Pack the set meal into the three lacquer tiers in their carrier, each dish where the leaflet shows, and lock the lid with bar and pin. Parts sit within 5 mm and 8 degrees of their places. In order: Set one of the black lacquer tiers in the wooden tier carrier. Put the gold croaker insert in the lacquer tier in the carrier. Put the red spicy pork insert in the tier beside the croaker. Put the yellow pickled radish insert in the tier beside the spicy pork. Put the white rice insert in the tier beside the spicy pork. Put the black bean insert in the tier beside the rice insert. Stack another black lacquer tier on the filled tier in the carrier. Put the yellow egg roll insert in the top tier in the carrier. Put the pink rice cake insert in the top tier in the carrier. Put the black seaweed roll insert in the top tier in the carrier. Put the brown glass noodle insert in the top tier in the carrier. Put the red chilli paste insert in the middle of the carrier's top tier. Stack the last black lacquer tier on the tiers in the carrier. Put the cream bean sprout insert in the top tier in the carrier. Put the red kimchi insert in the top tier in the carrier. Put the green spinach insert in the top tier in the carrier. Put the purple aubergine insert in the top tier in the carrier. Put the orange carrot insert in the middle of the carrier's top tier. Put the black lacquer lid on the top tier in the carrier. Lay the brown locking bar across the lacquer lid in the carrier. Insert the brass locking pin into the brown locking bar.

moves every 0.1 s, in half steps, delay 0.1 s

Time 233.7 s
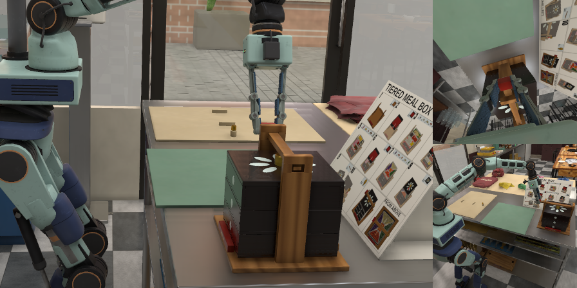C516 R533594612505594468599499512031e475524704

R502498473
R502498479
R502500486
R501500492
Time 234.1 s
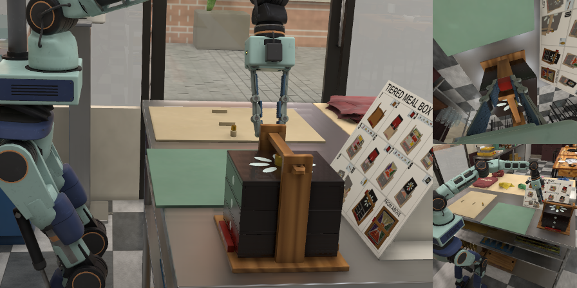C516 R533594607505594467599500513031e474527698

hold
hold
R499500498500500500517
hold
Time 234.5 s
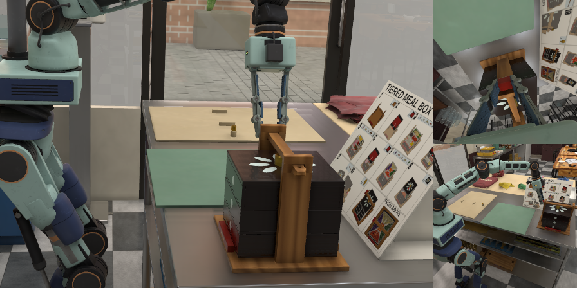C516 R533594606505594467599500513031e474528696

R502500499
hold
R502500499
hold
